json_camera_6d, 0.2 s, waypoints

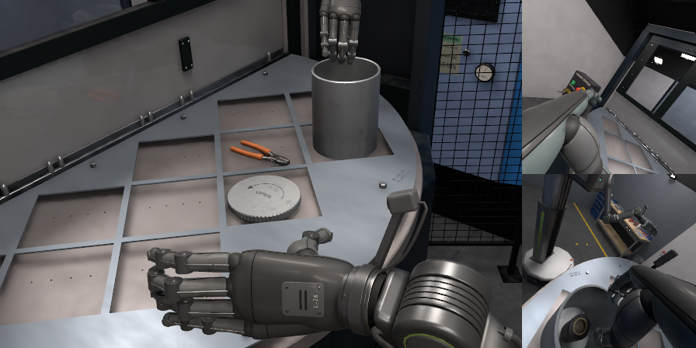R 202 -288 1392, 1 84 54, -10 53 -84, 56, tips 18 17 148, 25 90 149, 5 91 149, -15 91 145, -33 123 122. L -25 80 676, -36 -18 92, 93 -10 35, 114, tips 17 43 125, 25 -154 125, 5 -155 126, -15 -155 122, -37 -150 98. Camera 758, -6 -85 -53
{"right": {"position": [0.202, -0.288, 1.392], "rotation": [0.995, 0.040, -0.088, -0.096, 0.534, -0.840], "gripper": 0.056, "thumb": [0.018, 0.017, 0.148], "index": [0.025, 0.090, 0.149], "middle": [0.005, 0.091, 0.149], "ring": [-0.015, 0.091, 0.145], "little": [-0.033, 0.123, 0.122]}, "left": {"position": [-0.025, 0.080, 0.676], "rotation": [-0.034, -0.979, -0.203, 0.931, -0.105, 0.349], "gripper": 0.114, "thumb": [0.017, 0.043, 0.125], "index": [0.025, -0.154, 0.125], "middle": [0.005, -0.155, 0.126], "ring": [-0.015, -0.155, 0.122], "little": [-0.037, -0.150, 0.098]}}

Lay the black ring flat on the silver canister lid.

{"right": {"position": [0.214, -0.290, 1.406], "rotation": [0.999, 0.013, -0.045, -0.045, 0.530, -0.847], "gripper": 0.054, "thumb": [0.018, 0.017, 0.148], "index": [0.025, 0.089, 0.149], "middle": [0.005, 0.089, 0.149], "ring": [-0.015, 0.090, 0.144], "little": [-0.033, 0.122, 0.123]}, "left": {"position": [-0.025, 0.080, 0.676], "rotation": [-0.033, -0.978, -0.204, 0.931, -0.104, 0.349], "gripper": 0.114, "thumb": [0.018, 0.044, 0.125], "index": [0.025, -0.154, 0.125], "middle": [0.005, -0.155, 0.126], "ring": [-0.015, -0.156, 0.122], "little": [-0.037, -0.150, 0.098]}}
